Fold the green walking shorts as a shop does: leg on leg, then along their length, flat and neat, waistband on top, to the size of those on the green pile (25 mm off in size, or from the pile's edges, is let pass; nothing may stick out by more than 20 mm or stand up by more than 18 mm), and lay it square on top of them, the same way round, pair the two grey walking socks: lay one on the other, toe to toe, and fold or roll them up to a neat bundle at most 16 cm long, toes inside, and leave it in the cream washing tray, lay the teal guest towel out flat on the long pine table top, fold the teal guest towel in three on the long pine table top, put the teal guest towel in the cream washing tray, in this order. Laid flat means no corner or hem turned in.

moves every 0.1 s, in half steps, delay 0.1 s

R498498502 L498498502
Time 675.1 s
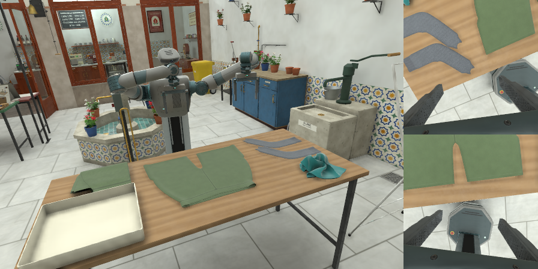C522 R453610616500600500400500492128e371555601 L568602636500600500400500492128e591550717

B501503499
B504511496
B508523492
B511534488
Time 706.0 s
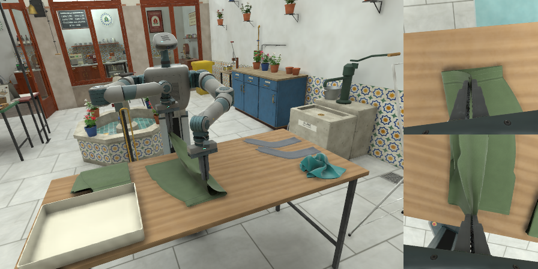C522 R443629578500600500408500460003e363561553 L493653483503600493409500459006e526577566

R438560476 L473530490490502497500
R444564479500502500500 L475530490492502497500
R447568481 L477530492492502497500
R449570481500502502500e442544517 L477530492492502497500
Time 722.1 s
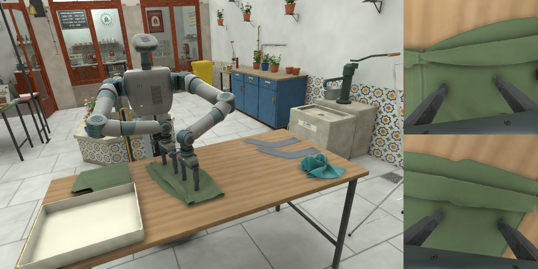C522 R440678554500600500442500581128e360595532 L473677509500600500442500582110e527586570

R466498481 L466498481
R466498479 L468498479
R468498479 L466498479
R468498479 L468496479
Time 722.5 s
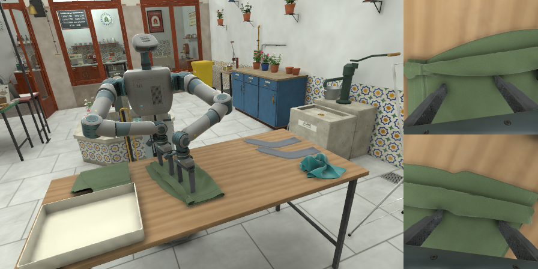C522 R435677550500600500442500581128e354594531 L468678506500600500442500582110e522587567

R468498479 L468496481
R468498481 L468498481
R468498481 L468498481
R471500483 L471498483
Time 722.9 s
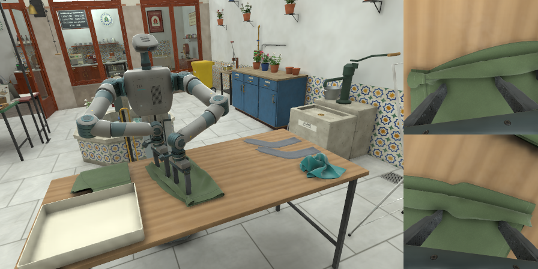C522 R431677547500600500442500581128e348593531 L463678503500600500442500582110e517588564

hold
hold
L498498500
hold
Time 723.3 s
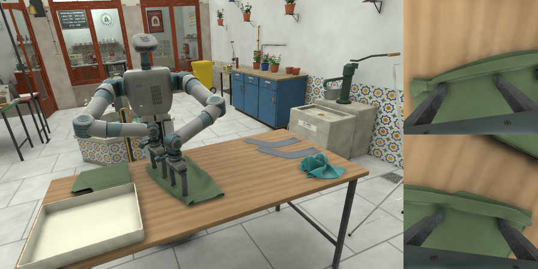C522 R427678545500600500442500581128e345593531 L459678500500600500442500582110e514588562

hold
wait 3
L500498500
hold
hold
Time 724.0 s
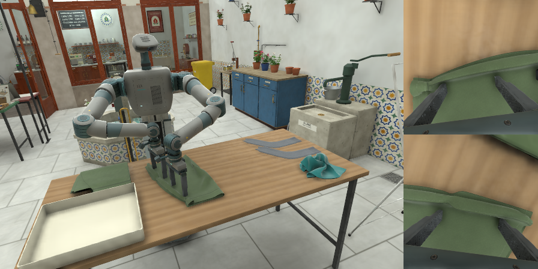C522 R427678545500600500442500581128e345593531 L459678500500600500442500582110e514588562

hold
R488498495 L490498495
R479498488 L479498488
R470498481 L469498483e460500480
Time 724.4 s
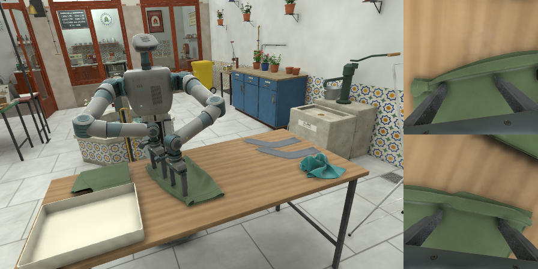C522 R426678544500600500442500581128e345593531 L459678499500600500442500582110e513588562

R468498479 L466498481
R466498479 L468498479
R468498479 L468498479
R468498479 L468498479
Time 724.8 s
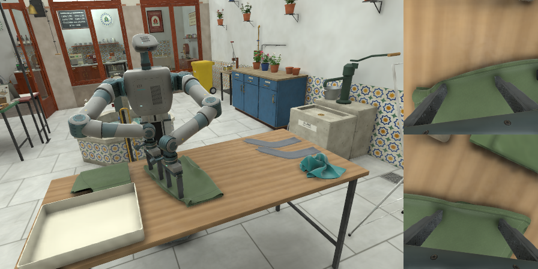C522 R421678541500600500442500581128e340592531 L454678496500600500442500582110e508588559

R468498479 L466498479
R466498479 L466498479
R466498479 L466498481
R466498479 L468498481
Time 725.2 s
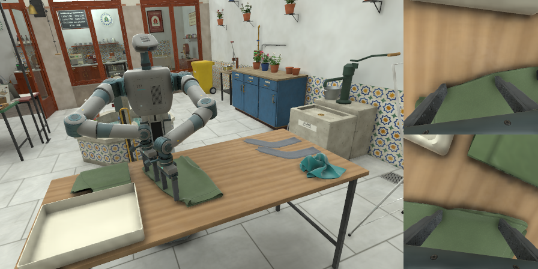C522 R417678538500600500442500581128e334591531 L449678493500600500442500582110e501589557

R468496479 L468496481
R472486481 L473484484
R477474484 L475472486
R479464486 L479462486
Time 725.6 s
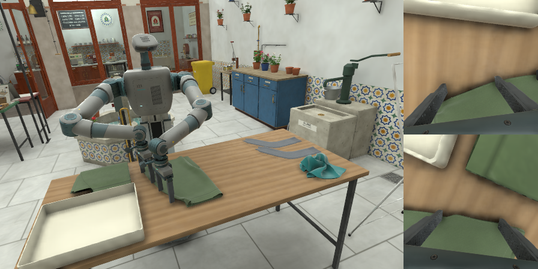C522 R411677534500600500442500581128e329590532 L444677489500600500442500582110e495589555

R481458490 L483456490
R482446494e482460496 L497444510e510466497
R482432498 L513432533
R484420505 L526420550
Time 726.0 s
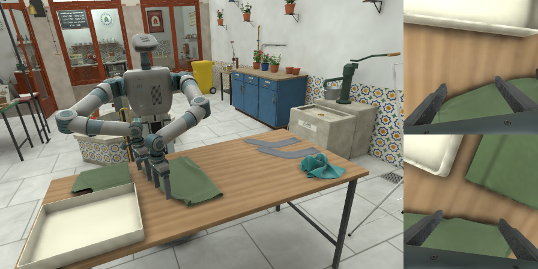C522 R408670532501600500442500581128e325585532 L441670488500600500442500582110e493586554

R485414507 L531414559
R485414507 L531414563
R483420507 L531418561
R490440505 L522440544
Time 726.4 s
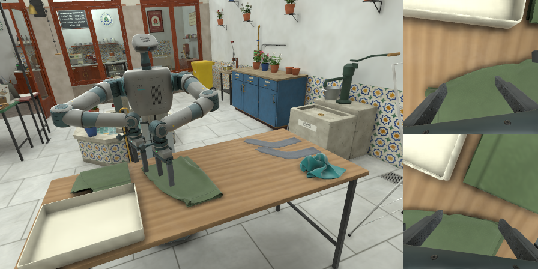C522 R405657532501600500442500581128e322577531 L446657497500600499442501582110e504578556

hold
hold
hold
hold
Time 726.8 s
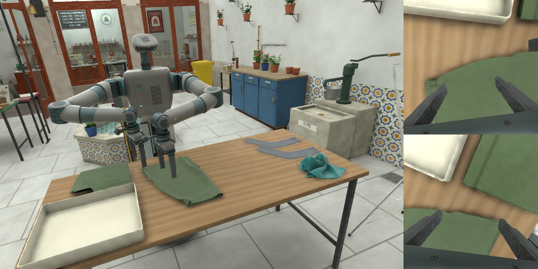C522 R404651533500600500442500581128e320573531 L448651501500600499442501582110e510574558

hold
R500498502
hold
L502498504
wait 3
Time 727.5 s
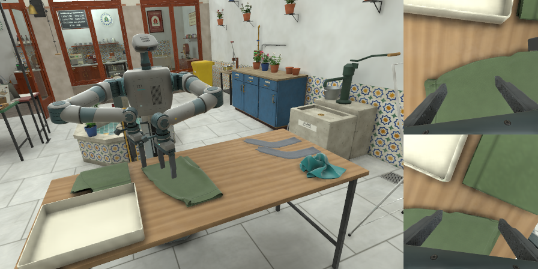C522 R404651533500600500442500581128e320573531 L448651501500600500442500582110e511574558

R532508521500504500500 L522506502500504500518
R563518538500510500500 L544516500500508500500e521504510
R592526554500512500500 L564526500500512500500
R601528559500514500500 L572528498500514500500
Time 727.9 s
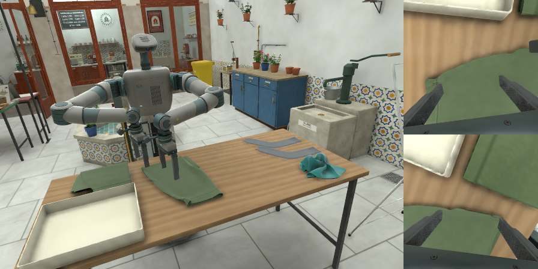C522 R409653536500600500444500583128e324574530 L452653501501600500444500583128e512574559

R605528561500514500500 L572528498500514500500
R603530561500514500500e617528494 L572528498500514500500
R601530561500514500500 L570530500500514500500
R601528561498514500500 L572530500500514500500
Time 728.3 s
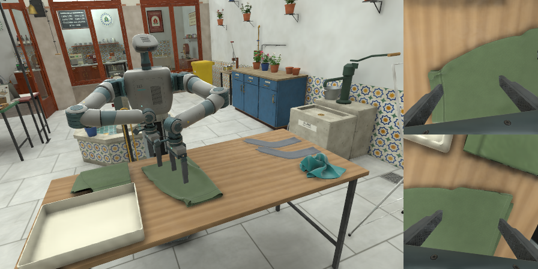C522 R426658545500600501451499587128e341579528 L464658500500600500451500587128e518576563

R603530561498514500500 L572530500500514500500
R599530561498512498500 L568530498500512500500
R576534549500512498500 L554534497498512500500
R551538537500510498500 L538540497498510500500
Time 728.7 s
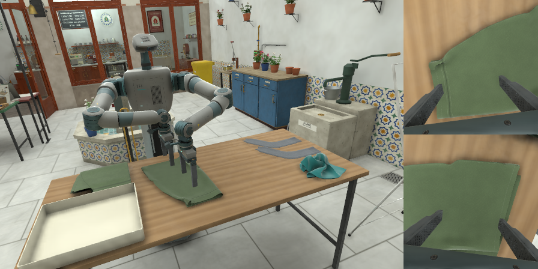C522 R442663554499600500457500591128e360583530 L475663500500600500458500591128e524578566

R530542527500510498500 L524542498498510498500
R522544522500508498500 L518542498500508498500
R518546522500508498500 L516544497500508498500
R518544520500508500500 L514542497500508500500
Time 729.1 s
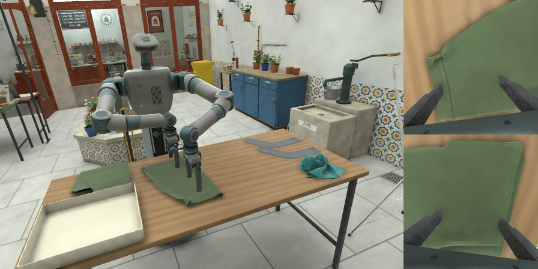C522 R448670558500600500462500593128e368589532 L480670499500600500463500593128e526582568

R513530515 L512530497
R507516509 L506516501
hold
hold
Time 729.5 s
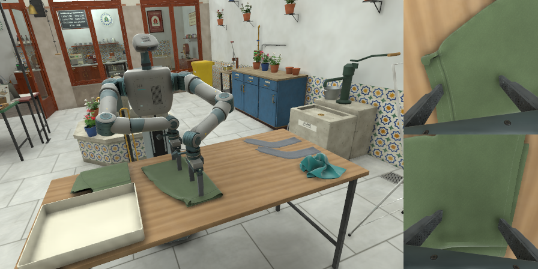C522 R450675560499600500465499594128e371593533 L482675498500600500465500594128e525586569

hold
hold
hold
L496498500
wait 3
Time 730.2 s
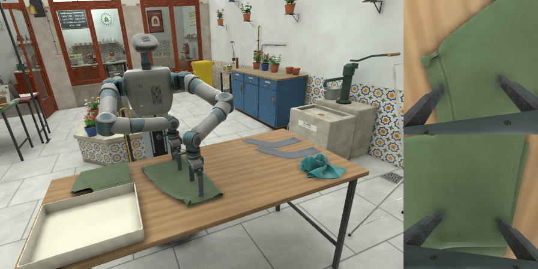C522 R450675560500600500465500594128e371593534 L482675498500600500465500594128e525586568

hold
R498510502 L498508502e492502495
R498520502 L498518502
R498524502 L498522502
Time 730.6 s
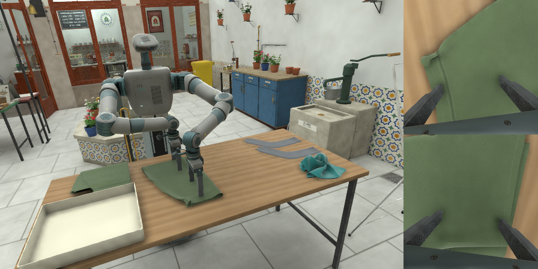C522 R450675560500600500465500594128e371594534 L481676498500600500465500594128e525586568

R498520502 L498520502
hold
hold
hold
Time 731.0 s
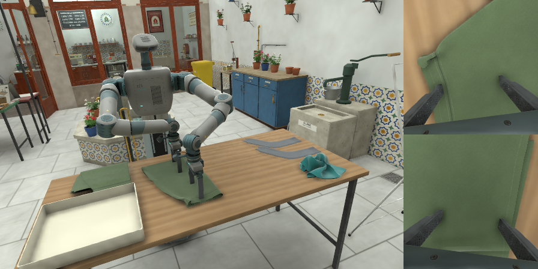C522 R450679560500600500465500594128e371596534 L481678498500600500465500594128e524587568

R502500502 L500502504
R506500505
R507500507500502498500 L502500504
R509500507 L503500506
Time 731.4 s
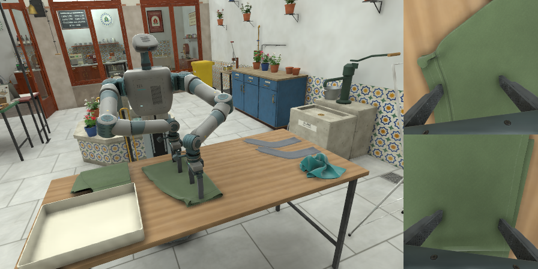C522 R451679561500600500465500594128e372596534 L481679498500600499465501594128e525587568

R509500507 L505500507
R509500507500502500500
R509500509 L505502507
R509500509500502500500
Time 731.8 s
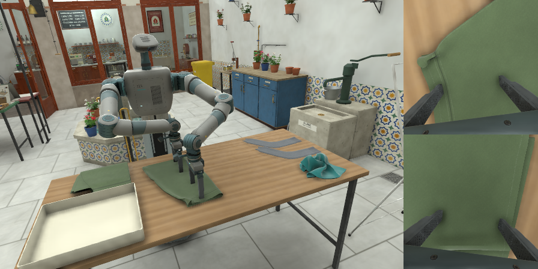C522 R452679561500600500467500594128e373596535 L482679499500600499465501594128e525587569

R507500507500502500500
L502500504
L502500504
hold
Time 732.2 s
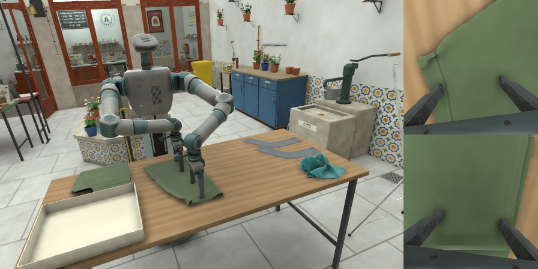C522 R454679562500600500468500595128e375597535 L482679499500600499466501594128e526587569

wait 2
R498494502 L502494504
R498488502 L502486504
R498482502 L500478504
R498482504500498500490 L500470502
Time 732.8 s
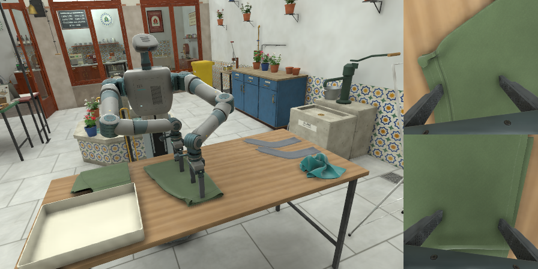C522 R454678562500600500468500595128e375596535 L483678499500600500465500594128e526587569

R499488512500494500460 L502462502
R502498524500486500500 L504452504
R505504533500480500500 L507446507
R505508535500478500500 L507446507
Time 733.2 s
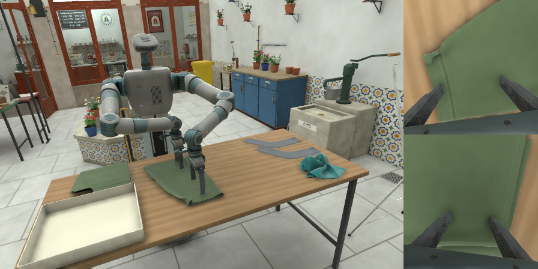C522 R454676564500600500465500594088e376595535 L483673499500600500465500594128e527584570

R504504526500484498500 L508460505
hold
L500490502
hold
